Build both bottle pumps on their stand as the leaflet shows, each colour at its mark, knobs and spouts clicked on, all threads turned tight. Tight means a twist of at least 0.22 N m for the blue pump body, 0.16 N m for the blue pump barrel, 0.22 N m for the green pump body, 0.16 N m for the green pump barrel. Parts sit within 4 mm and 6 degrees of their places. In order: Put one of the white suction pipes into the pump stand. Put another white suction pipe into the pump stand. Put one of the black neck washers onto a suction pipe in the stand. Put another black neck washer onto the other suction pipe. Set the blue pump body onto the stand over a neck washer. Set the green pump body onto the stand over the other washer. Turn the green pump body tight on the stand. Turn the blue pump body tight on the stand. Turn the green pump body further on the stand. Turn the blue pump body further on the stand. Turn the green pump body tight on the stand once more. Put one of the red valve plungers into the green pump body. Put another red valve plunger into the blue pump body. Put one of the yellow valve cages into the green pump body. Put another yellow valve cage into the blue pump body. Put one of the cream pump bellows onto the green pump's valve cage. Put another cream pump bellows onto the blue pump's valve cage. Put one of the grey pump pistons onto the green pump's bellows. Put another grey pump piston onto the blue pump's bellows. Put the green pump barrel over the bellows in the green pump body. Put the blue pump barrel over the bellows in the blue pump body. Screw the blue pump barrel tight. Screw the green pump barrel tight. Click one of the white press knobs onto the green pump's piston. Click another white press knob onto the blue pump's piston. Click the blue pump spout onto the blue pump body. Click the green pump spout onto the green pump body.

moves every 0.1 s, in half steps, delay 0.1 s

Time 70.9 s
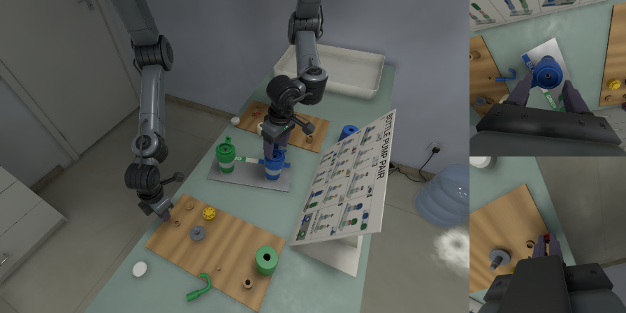C549 R438676338499600499423500564010e439581419 L529644379500600500426500433062e554581455

R500484500
R500490500
hold
hold
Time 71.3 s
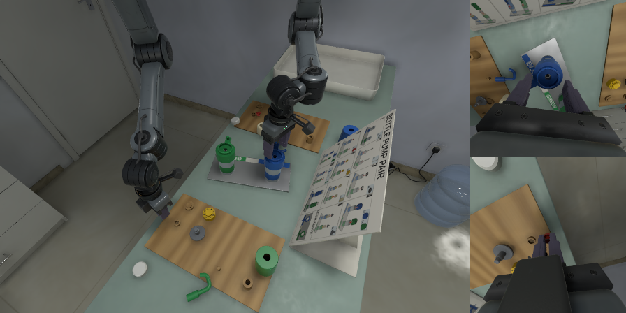C549 R438672338499600499423500564010e439581421 L529644379500600500426500433062e554581455

B500499501
B499497506
B498492516
B497485527
B496479538
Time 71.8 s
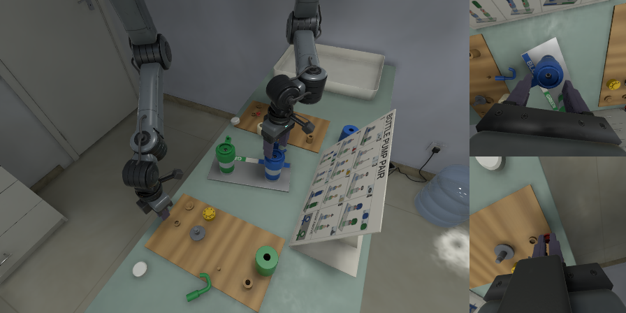C549 R439672337500600499422500562010e437581419 L529644380500600500427500431062e552581457

B496474547
B495469556
B495465563
B495462569
